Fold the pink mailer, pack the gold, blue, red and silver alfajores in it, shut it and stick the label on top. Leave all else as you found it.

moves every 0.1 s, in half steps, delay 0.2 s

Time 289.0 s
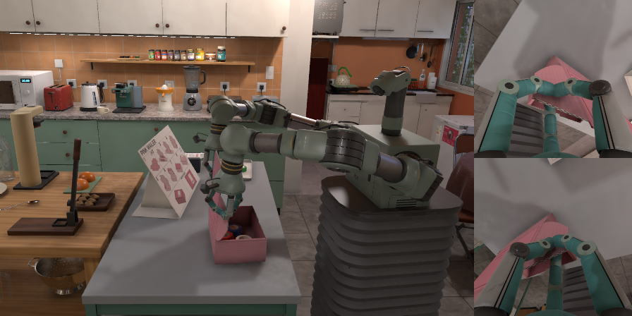C519 R483628580489598486587517546000t500496645i507502646m495508645e532583643 L494631506485598511403483518001t500507631i507499631m494490632e564567463

R541504462492594507500 L529506547504406509500m519519479
R539506461492590507500 L525510546506408510500i480509480
R537510463492582509500m529478473 L523512544506416511500
R534512466492572510500 L522516540506426511500
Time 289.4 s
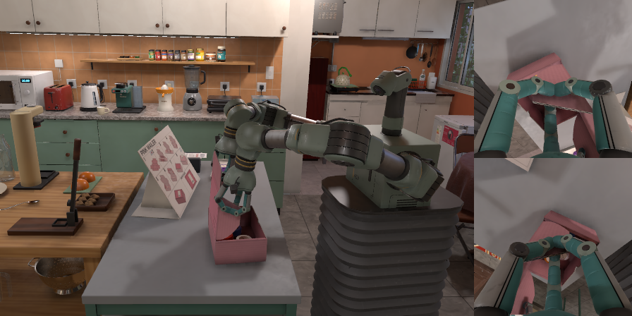C519 R490629575478597492597522492000t500495646i506502646m493507646e532585644 L499632512476597502409478464001t500508631i506499631m493491632e566563463

R532516474491554514500 L524520532503446515500
R532522484492536517500 L527524526502466517500
R534528493493518521500t500526481 L531532519500482520500
R537534500495508523500 L534538513497494522500m519518479
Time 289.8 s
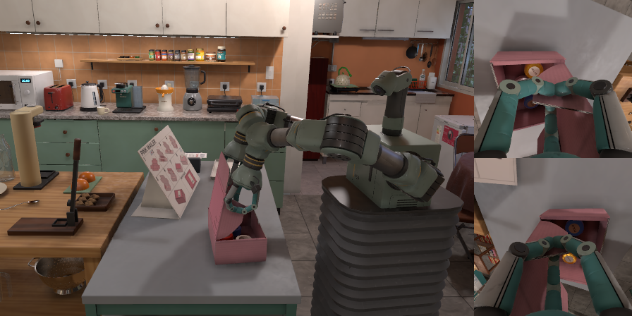C519 R496631571469595497585526454000t500495646i506503645m493506646e531586640 L503634517469595494433474430001t500508631i505500631m493492633e564561467

R538540502497500524500 L535544510495500523500m521516478
R536546506496496526500 L533548507493506525500
R534548505498492526500 L529552506493508525500
R529552506501488525500e503522515 L528554504491512523500
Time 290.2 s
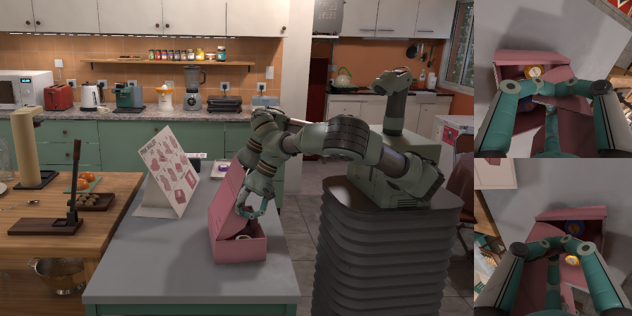C519 R502636571456590496578536448000t500495646i506503645m492506646e531590642 L508639518456590491442464427001t500508631i505500631m492493633e565561466

R525552507503486523500t500527480m529479473e504506511 L524556503491514521500
R521550509505484524500e504496511 L520554500490516518500
R517542508506484520500e503494507 L515546499489516514500
R511534506505486513500t500526481m532481470e503496507 L509538498490514508500
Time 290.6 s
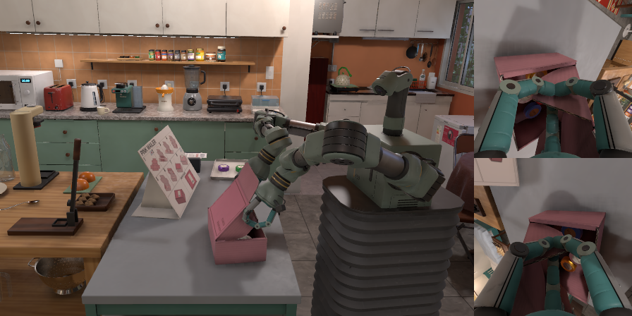C519 R506643572443582493574547452000t500495646i506503645m492505646e532593646 L512646519442581490445452432000t500509631i505500631m491494633e564564466

R505522503505490507500 L504526499
hold
hold
hold
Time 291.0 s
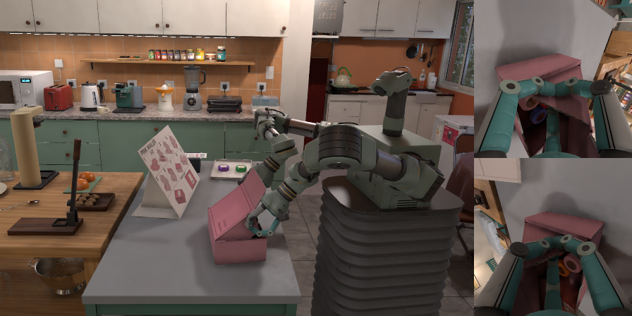C519 R507648574436577490572555458000t500495646i506503645m492505646e532592647 L514650518435575490445444438000t500509631i505500631m491495633e562567467

R500502500502496498500t500521486i474486479m527484478 L498508500497504493500t500484488
R500502502504494499500t500509495i489494493m511493493 L498508498t500490492i487505487m516509484
R499502504506492499500t500499500i501500500m499500500 L499508496495508493500t500504499i503496497m501500495e500498498
R499502506506490499500t500498500i502501500m499501500 L499506494493510492500t500516501i516488501m489493499
R499502506508490500500t500497500i502502500m498502500 L500504492493510492500t500517502i517487502m486491500
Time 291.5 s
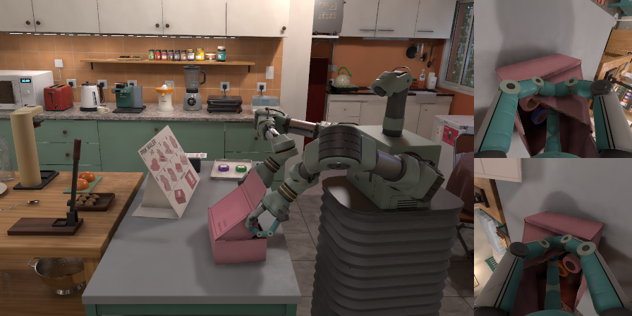C519 R508648574436576490573555460000t500494646i506503646m491505647e533592647 L514651518435575490444443440001t500509631i505500631m491495633e562567467

R501502506508490500500t500497499i502502499m498502499 L500500492493510494500t500516503i516488504m485491503
R501498506506492499500t500487500i509506500m491506500 L504498493495508497500t500506501i508495502m493496502
R503496507504492501500t500481500i514508500m484509499 L503496495496508499500t500501500i503498501
Rt500485500i512508501m489507500
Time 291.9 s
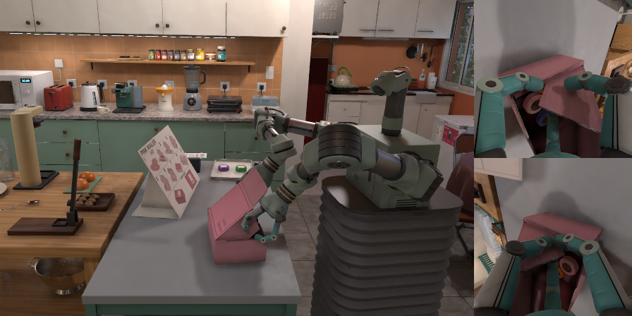C519 R507649575437577489575557466007t500490646i509505646m488507646e533592649 L514652517436577491439443445036t500527633i522487632m478487632e562566466

Rt500493500i508505501m495503500 L502496498
R502498502 L502498498
R501498504 L503498495
R507498514 L511498488
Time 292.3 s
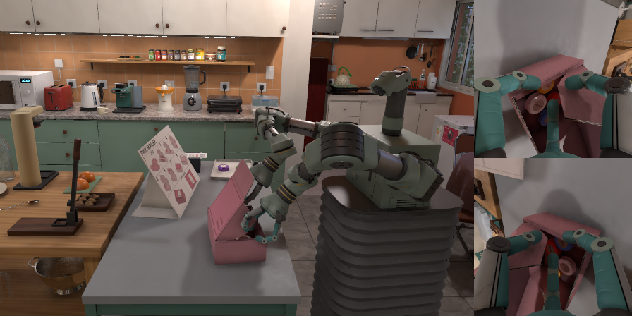C519 R507649575437577488576557469037t500474646i522513646m476514646e534591650 L514651516436577492437443448038t500527633i523486633m477487633e563565465

R512496529 L522498476
R515492554 L531494451
R509486580 L532488427e555518416
R498474602 L529472402e584528387
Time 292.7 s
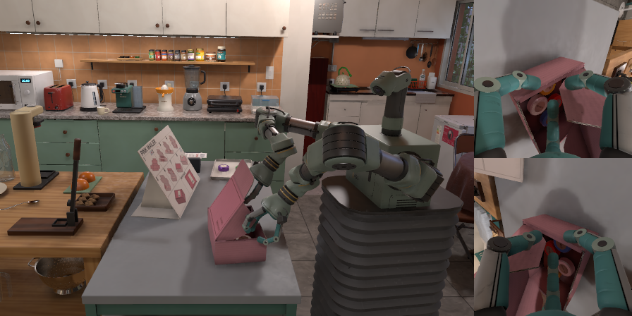C519 R508649578437577488576557469037t500474646i522513647m477513646e534591652 L516652514437577492437443448038t500527633i523486633m477487633e564566463

R489462608 L521462392e602532381
R490466582 L514466417
hold
R499492514 L503492486
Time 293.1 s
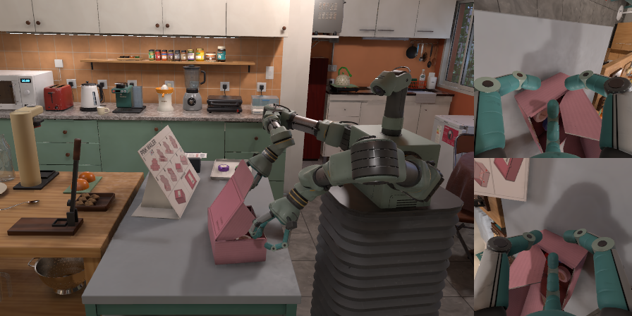C519 R507645594437577488576557469037t500474646i522513647m477513646e543591669 L520647498436577492437443447038t500527633i523486633m477487633e577569447

hold
hold
hold
hold
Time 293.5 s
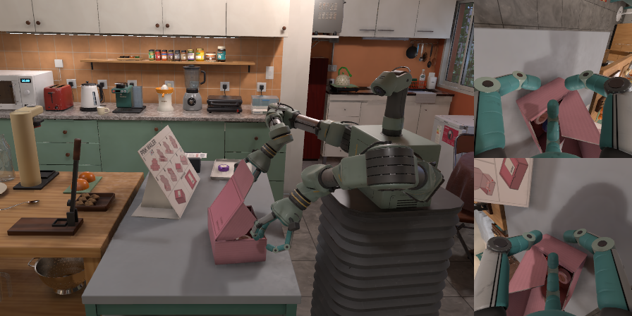C519 R506643598437577488576557469037t500474646i522513647m477513646e548591674 L520646495437577492437443448038t500527633i523486633m477487633e583570441

R504496499
R505496497 L502494500
hold
hold
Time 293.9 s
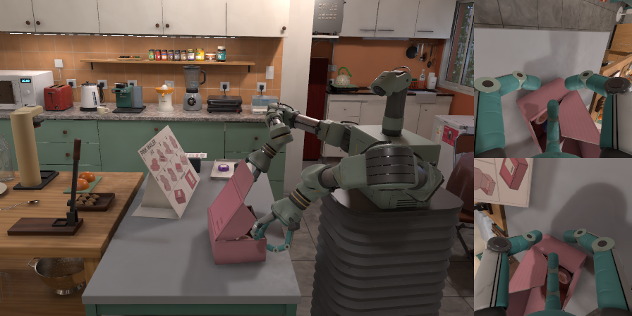C519 R507643598437577488576557469037t500474646i522513647m477513646e548591674 L520646495436577492437443448038t500527633i523486633m477487633e583570441

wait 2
Lt500502502i501499502m498499502
Lt500513510i512493510m488493510
Lt500532515i529483515m471483515
Lt500543512i539478512m461477512
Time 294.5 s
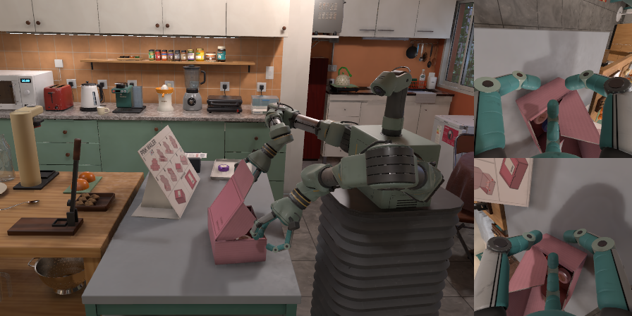C519 R507643597437577488576557469037t500474646i522513647m477513646e547591674 L520646495436577492437443448040t500528634i524486634m476486634e583570441

Lt500539505i535480504m465479504
Lt500525499i523487498m477487498
Lt500513498i511494498
Lm496498499
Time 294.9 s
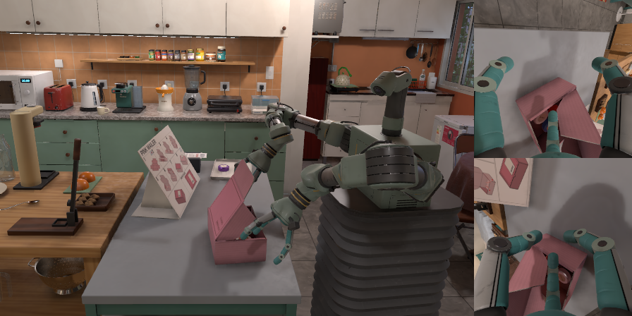C519 R507643597437577488576557469037t500474646i522513647m477513646e547591674 L520646495436577492437443448123t500569648i560465649m440465649e583570441

hold
R496494499501498496500t500491500i508505500m492504500 L504476491496508491500e517496489
R486490499502492492500t500483500i515509500m485508500 L509438477489522477500e545472483
R476484497501484486500t500476500i522512500m479512500 L513398466481536463500e564444487
R472482496501480484500t500474500i524514500m476514500 L516376463479544457500
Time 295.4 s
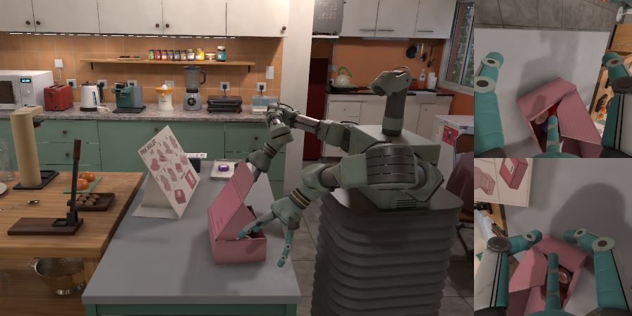C519 R507643597437577488576557469039t500472646i524514647m476514646e547591674 L520645495437577492436443448142t500582646i571459647m429459646e583569441

R470480496502480482500t500475500i523513500m477514500 L513368468479546455500
R468480497502478482500t500483500 L491370484483540457500
R466480497500478482500 L463374502489530465500
R464480496500478482500 L431380524495518474500
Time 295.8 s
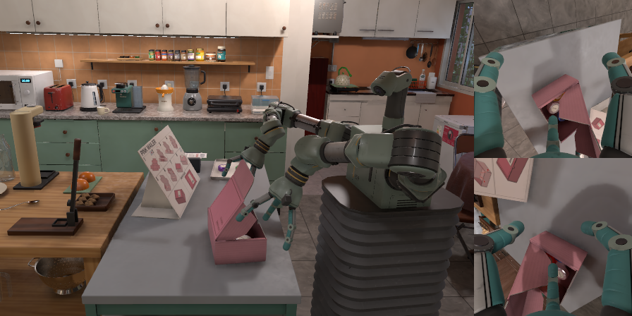C519 R503641597444582484582552476091t500446647i546526647m454526647e549590675 L522631489452587494418453467142t500582646i571459647m429459646e594559440

R464480496500478480500 L413390541498508481500
R464478496500478480500 L416416568
R464478496500476480500 L427444593499502494500
R466478495500476482500 L444474617500500498500
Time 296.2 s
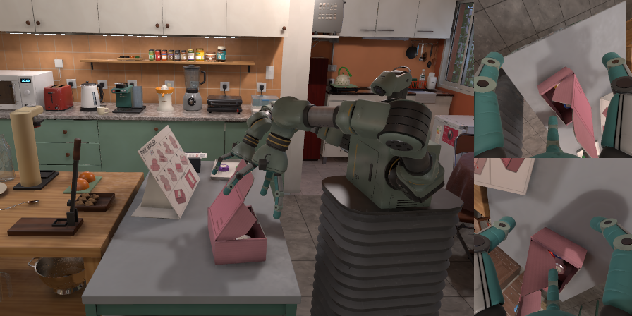C519 R497639596456587479590542487117t500433647i557533647m442534647e548589674 L516610489469595495407468484142t500582646i571459647m429459646e589548452

R466478495502476482500 L455490631
R466478495502478482500 L462500639
R465480492502478482500 L466504640
R466480488502480482500 L476508632e448504609
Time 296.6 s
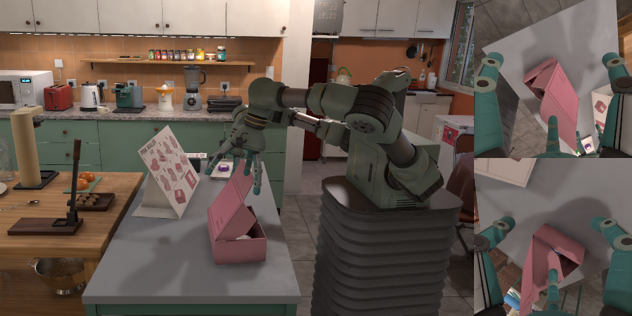C519 R491635595472592474595530502118t500433647i557533647m442534647e545587670 L502601508473596495405473484142t500582646i571459647m429459646e576544469

R467482485501482486500 L486510622
R467482474500488490500 L495512609
R469484465 L505514599
R468486458 L534530571502502502500
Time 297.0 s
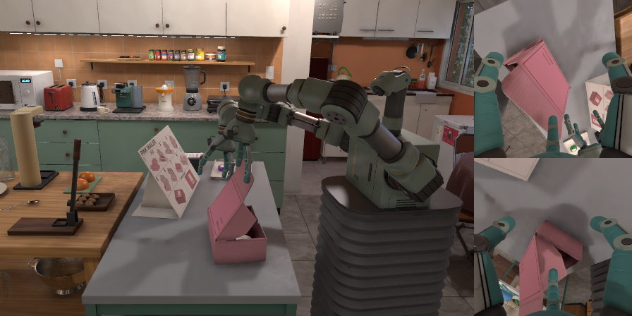C519 R485633594484595472597520513118t500433647i557533647m442534647e541584662 L497603528473596495405473484142t500582646i571459647m429459646e567544487

R469488456 L564546543501500504500
R467490456 L586562521501500506500
R468492450 L594568512500500508500
R467512427 L592580512498500508500
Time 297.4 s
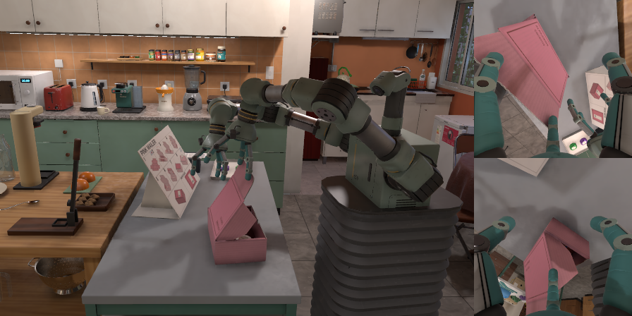C519 R479631589488595472597517517118t500433647i557533647m442534647e536583653 L499606544473596495405472485142t500582646i571459647m429459646e565544495

R466534401 L586590510498500510500i499499500
R467552378 L576602510498500508500
R468560372 L564610508500500508500
R477570380 L552610507500500508500m500498500
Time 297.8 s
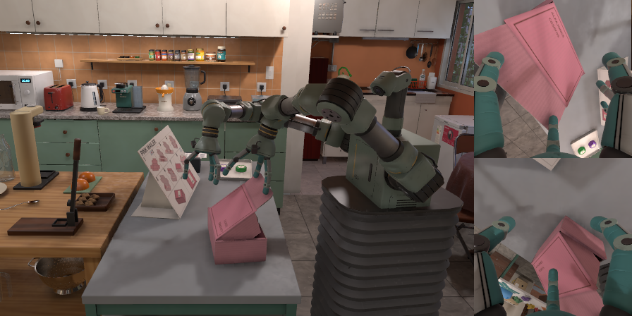C519 R474631579488595472597517517118t500433647i557533647m442534647e532583641 L513618547468594494407467485142t500582646i571460647m429460647e567544491

R486580395 L542606505500500508500i500499499
R497590409 L530596504498500508500
R504594423 L518586502499500506500e463544527
R513580448 L508574502499500506500
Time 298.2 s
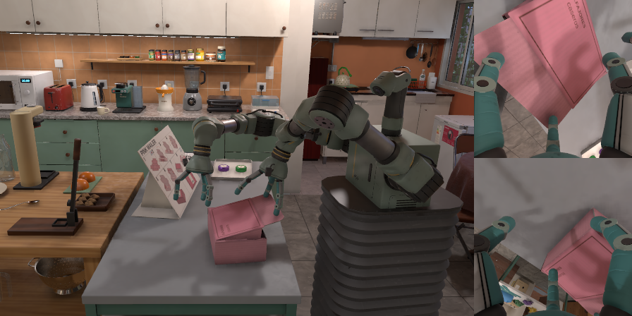C519 R468644557489595472597517517118t500433647i557533647m442534647e527590621 L524639548462592494409462485142t500582646i571460647m429459647e562549493

R520560472 L498562500499500506500
R519532490 L486548497499500506500
L476538497498500508500i500500501
L468528495498500510500
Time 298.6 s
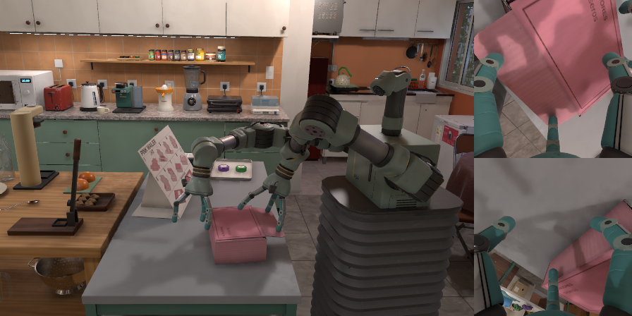C519 R469658546488595472597517516118t500433647i557533647m442534647e527599612 L525652548459591493410459485142t500582646i571459646m429459647e556556497

L468522495498500510500m501500500
L475512494498500508500i499501501
L487504495i499503501
L508492500500500502500i498504501m501503501
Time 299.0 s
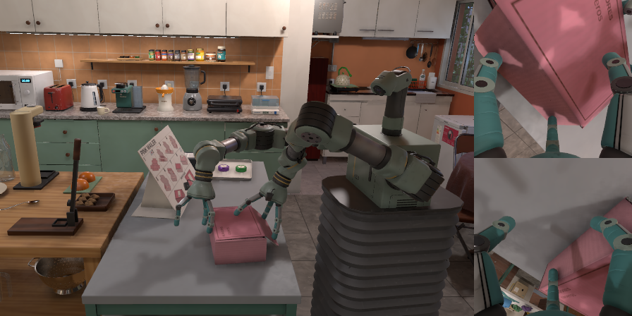C519 R470660546488595472597517516118t500433647i558533647m442534647e527600613 L521657548456589493412455485142t500582646i572457646m429457646e554560498

Ri501502500 L530482502501500496500m501504501
Ri501502499 L548472506502500492500
L559470509500500490500i498503501m502503501e515474499
L561482509500500492500i498501501e511480506
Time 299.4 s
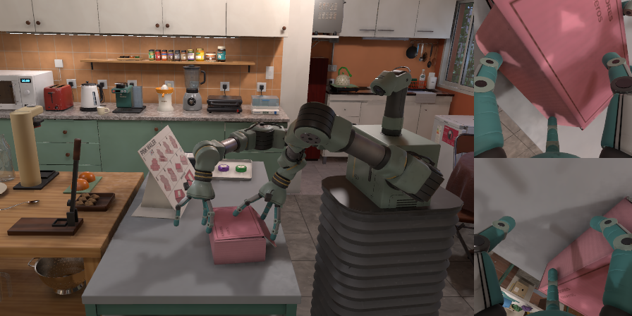C519 R470660546488595472597517516117t500433647i558533647m442533647e527600613 L521658548455589493412455485142t500582646i572458646m428457646e554560498

Rm499501500 L558496508499500494500i499500501m500500501
L541504507501500496500i500499500m499499500
Li501498500
hold
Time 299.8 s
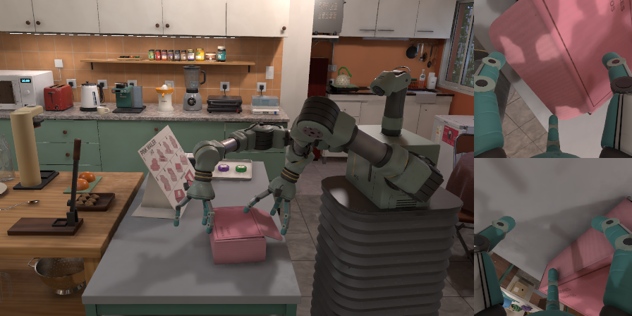C519 R470660546488595472597517517118t500433647i559534646m442533647e527600613 L530654549460591493410459485142t500582646i570461647m430460647e556556499

hold
Ri500499501
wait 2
Ri499500500
L500498498
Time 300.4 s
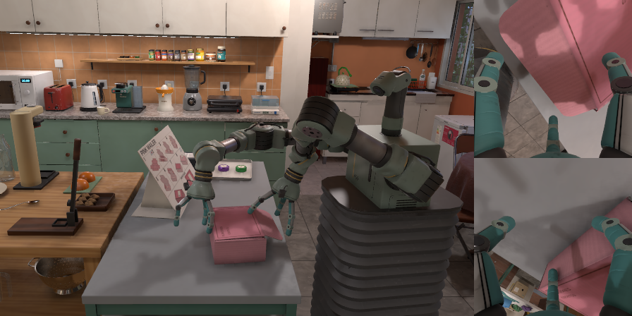C519 R470660546488595472597517516119t500433647i559534646m441534647e527600613 L534655550461592494409461485142t500582647i571459647m429459647e556556499

hold
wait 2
L497516497500500498500
R504496501500502500500 L491532496501500496500
L485532495
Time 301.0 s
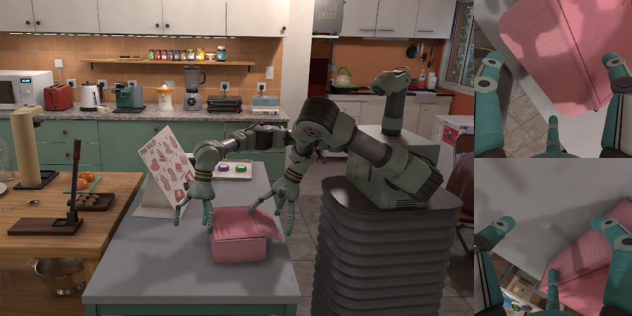C519 R470660546488595472597517516118t500433647i558534647m441534647e527600613 L534655550461592494409461485142t500582647i571459647m429459647e556556499

L480516496
L475500494
L471488494
L464482494
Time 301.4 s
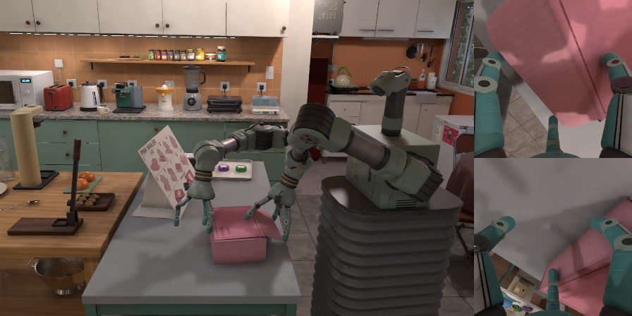C519 R470660546488595472597517516118t500433647i558534647m441534647e527600613 L531660549463593494408463485142t500582647i571459647m429459647e554560498

R506498499 L460476493
Rm500501500 L457470493i499502500
Rm500503499 L457466493i499504500m501505501
Ri500504499 L455462492i499506501e508486490
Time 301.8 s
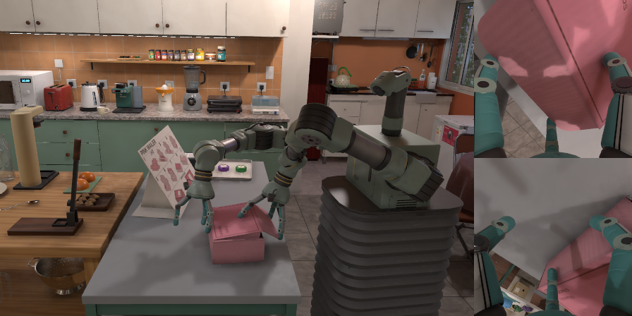C519 R470660546487595472597517516117t500433647i558531647m442531647e527600613 L526658548463593494408463485142t500583646i572456646m429455646e554560496

Rm500505499 L457462493500500500500t500498501i499506501m502507502
Ri500505499 L459468493501500496500t500498501i499506501m501508502
Ri500505500m499506500 L460476493502500492500i499505501m501508502
Rm499506499 L464484494502498490500m501508502
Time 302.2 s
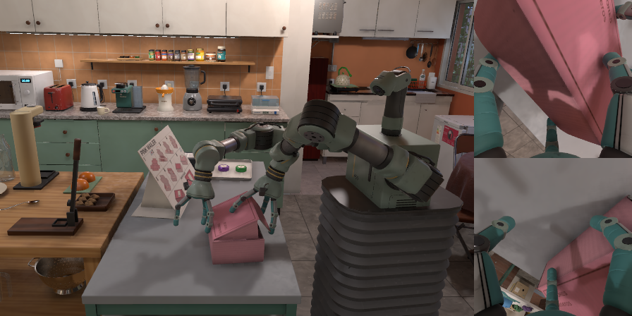C519 R470660546488595472597517516117t500433647i558532646m443531647e527600613 L518652547463593494408463486142t500582646i571458646m429456646e556558494

R506498499 L468490495502500490500
Rm499505499 L479494495t500501500i499502501
L492494498500500500500
Ri499501500 L516486501497498514500i499501501m501503501
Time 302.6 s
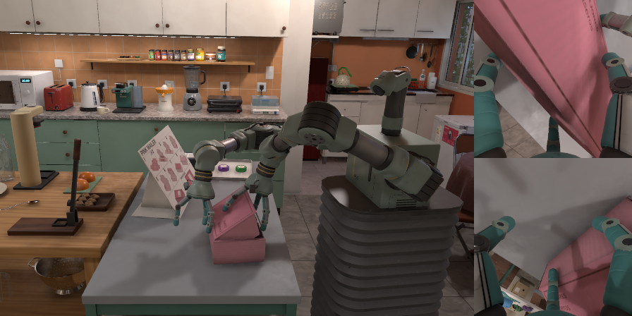C519 R470660546488595472597517516119t500433647i559535647m442533646e527600613 L512650546469595495406468486142t500581647i571461646m429461647e556558493

L540474505494498529500i500500501
Rm499504500 L559458509493498540500m502502501
Ri499500500 L563444510495500542500i500499500
Rm499503500 L549432509496500536500i500498500m502501501e542436532
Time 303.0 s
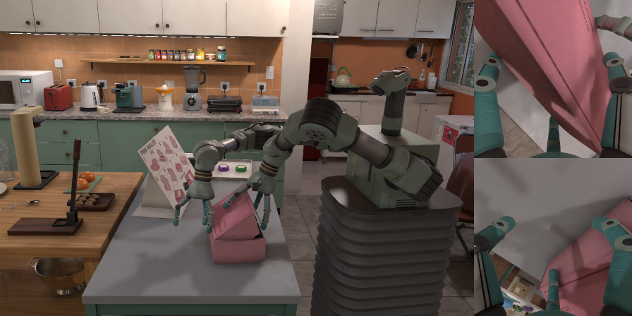C519 R470660546488595472597517515119t500433647i558535647m442534646e527600613 L515647546460592493409460486142t500582647i571461647m428461647e557556494

Ri499499500 L526424504496500526500i500498499e543442520
Rm499502500 L496416499497498516500m501500501e541450501
Ri500499500m499501500 L480416496499498506500e536464483
L492436498501500494500e525476477
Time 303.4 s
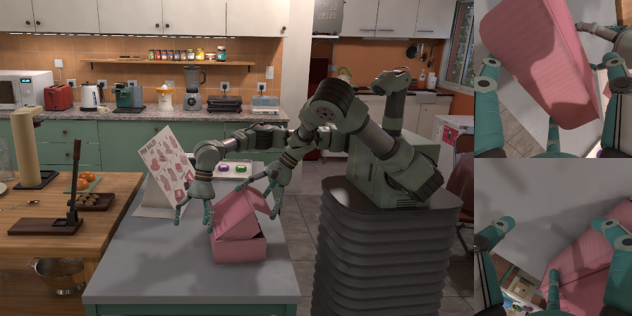C519 R470660546488595472597517515119t500433647i557535647m441535647e527600613 L521636548443582491419442488142t500583647i571459647m429461647e564545499

Ri501499500m500500499 L516464501503500486500m501500500
L526486504503500486500
Rm500500499 Lm500499499
Lm499499499
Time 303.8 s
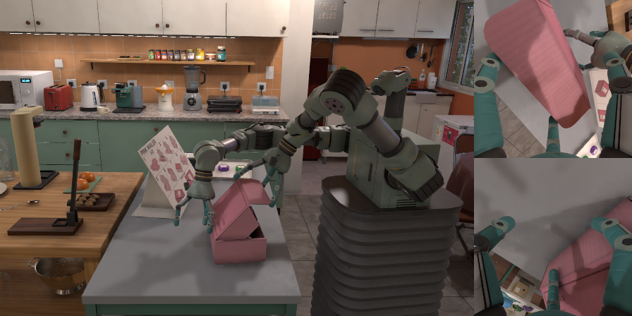C519 R470660546488595472597517515119t500433647i558534647m441535647e527600613 L521627547446583492418445487142t500583647i571459646m430460648e569539496

hold
Rm500499500
hold
L504492499500500498500t500491500i492505500m507504500
R506496501 L508482500499500496500t500487500i489506500m510506500
L510474500500500492500i490506500m510506500
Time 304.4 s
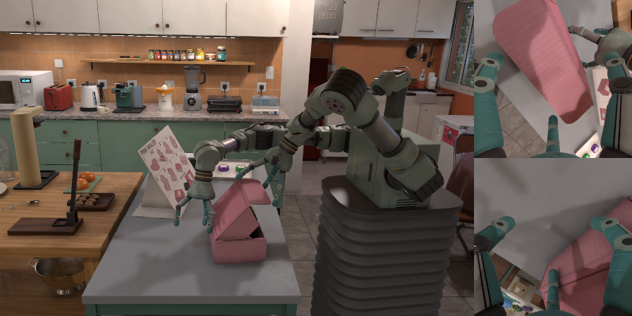C519 R470660546488595472597517515119t500433647i558534647m441534646e527600613 L522627548448585492416447487142t500583647i571459646m429460647e570539495

L510470500500500490500t500492499i491506499m509505499
L500472500502500490500t500494500i490506500m510505500
L488474497502500492500t500495500i490506500m510505500
L480478496502500492500t500494500i495503500m505502500
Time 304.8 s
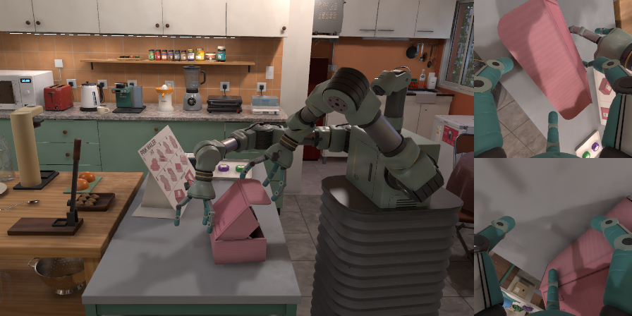C519 R470660546488595472597517515119t500433647i558533647m441534646e527600614 L523624548450586492415449487123t500570647i560465647m440466647e571538494

L477478495502500492500t500493500i497502500m504502500
L474490496t500498500i498501500m501501500
L472510496501500496500t500496501i487507500m512508500
L476530497501500496500t500500499i499500500m501501500
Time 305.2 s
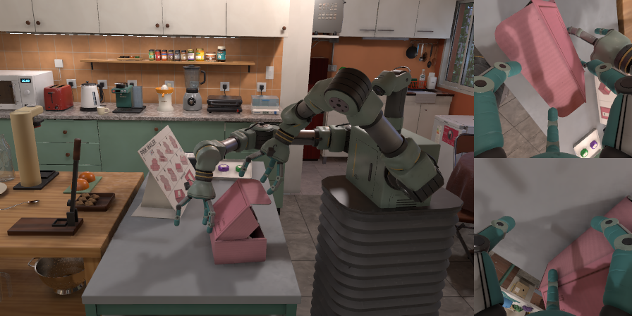C519 R470660546488595472597517516119t500433647i558533647m441533646e527600614 L521620547455589493412455486103t500561647i550471647m449470647e571538492

L484542497502500492500t500495500i495503500m506503500
L490546498503500488500t500498500i506497500m495497500
L492548498501500486500t500498500
L488546497501500486500m494497500
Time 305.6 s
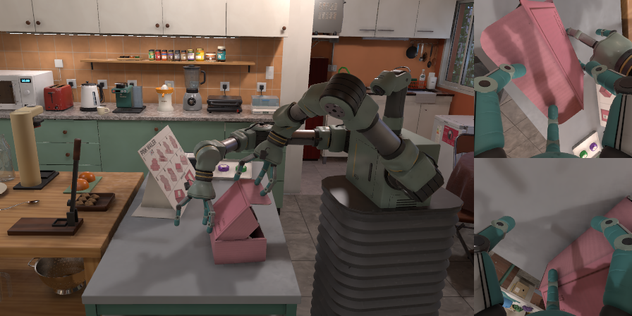C519 R470660546488595472597517516119t500433647i558533647m441533646e527600614 L516624547458591493411458486093t500559647i545474647m455474647e568542492

Rm500500501 L482542496501500486500
Ri500501500 L479536495503500488500m497500500
L477530495502500490500
Rm501501500 L480528496503500486500
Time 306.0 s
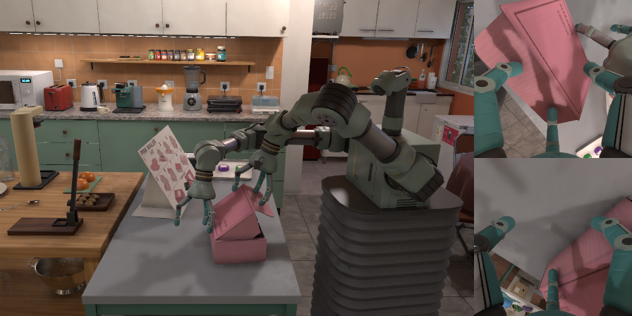C519 R470660546488595472597517516118t500433647i558533647m441533646e527600614 L514632546466594495407466486098t500557647i549471647m450470647e563548492

L486530497502500482500i499503500m500504500
L496534499m501506500
Ri500503500m500504500 L506536501499500504500i498506500m502508500
L512538501497500522500m503509501e499498512
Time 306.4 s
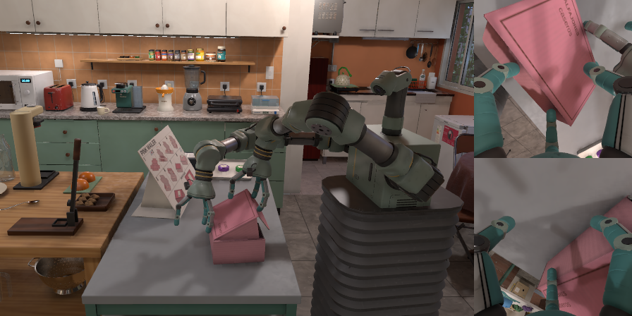C519 R470660546488595472597517516117t500433647i558532647m442531647e527600614 L512637546475597496404475485103t500556647i550468646m448466646e559553491

Rm500505499 L516538501495500534500i498508501m503510501e504488521
Ri499503499m500506499 L516536501494500536500i497508501m504511501
L514536503495498534500i497509501m504512501
Ri499504499m499507499 L512532503496498528500m504512501
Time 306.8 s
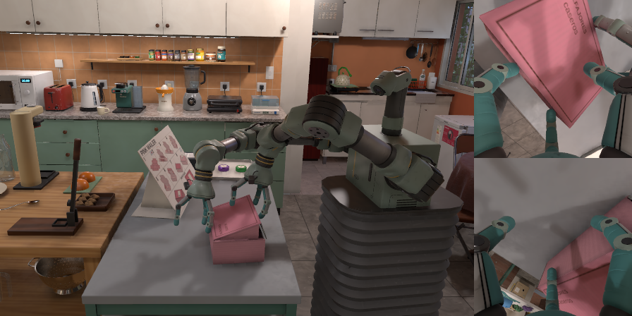C519 R470660546488595472597517516117t500433647i559532647m442531647e527600613 L514643546470595495406469486103t500556647i550468646m448466646e558554493

Rm499508499 L512528503i497509500m505513501
L510520500501500506500
Ri500505500m499509499 L506512499502500492500m505513500
L504502499504498480500i496505500
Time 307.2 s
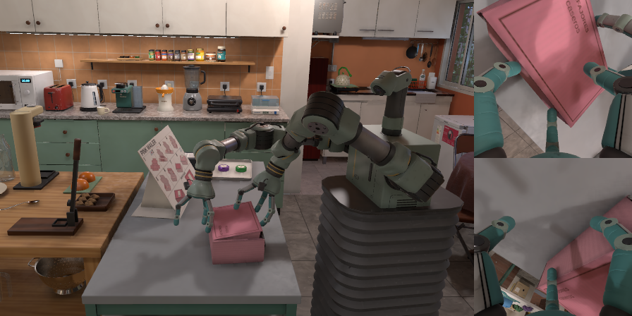C519 R470660546488595472597517516116t500433647i558532647m442531647e527600613 L516648547457590493411456487101t500556647i551470647m449468646e558553497

L504498501504498474500i496504500
Ri500503499m499509498 L506496501504498472500i496502500m506507500
L506498499504498474500
R508498500500500502500 L506500499503498476500i499499500m505505500
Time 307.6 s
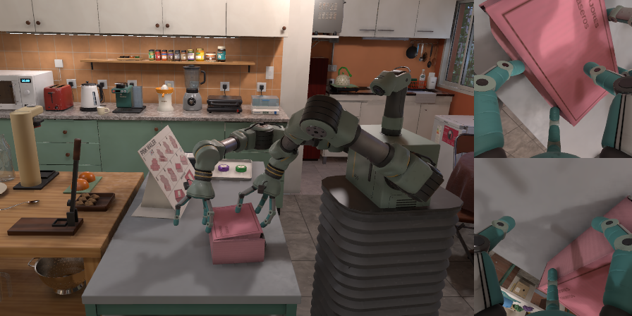C519 R470660546488595472597517515119t500433647i558535647m442533647e527600613 L518651547464593495408464486095t500557647i549476646m450475646e557555495

Ri501501500 L506502499503498476500i499498501m504504501
R506498501i501500500 L506504499503500476500i501497501m504503501
Rm500504500 L506504499504500474500i502496500m503501500
Ri500499500m500503500 L504506499504500474500m502500500
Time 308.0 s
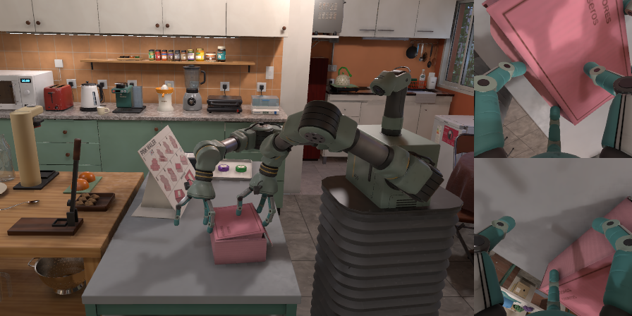C519 R470660546487595472597517515120t500433647i558536646m442536646e527600614 L519651547479598497403479485093t500557647i547476647m452476647e556558493

Ri500498500m500502500 L504506501504500474500m501499500
Rm501501500 L504508501505498479500i501499500m500498500
Rm501500500 L504514501m498496500
Rm501499500 L504516501502500492500m497496500
